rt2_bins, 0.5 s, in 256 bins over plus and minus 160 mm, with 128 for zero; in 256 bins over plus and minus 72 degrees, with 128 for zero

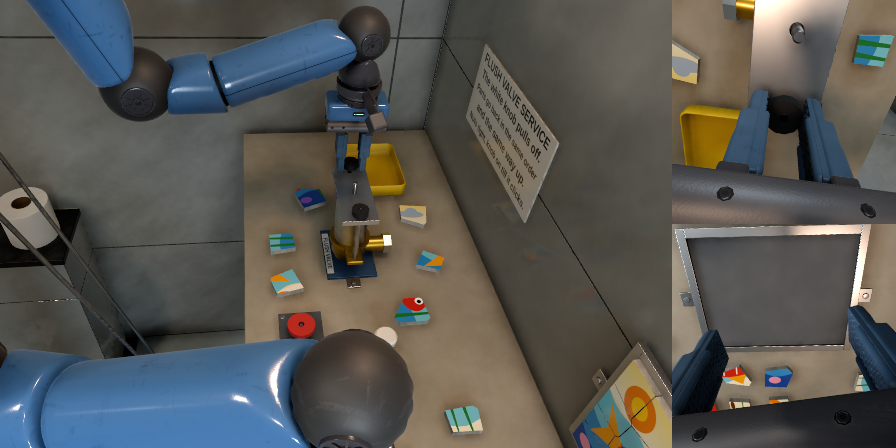R 327 -324 198, 0 0 -100, 0 100 0, 94. L 519 209 174, 0 0 -100, -98 19 0, 26. Base. Camera 253 -473 722, 25 68 -69, 96 -29 6

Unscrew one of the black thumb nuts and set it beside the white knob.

0 128 128 128 128 128 128 0 117 85 161 128 128 107 211 128 128 128
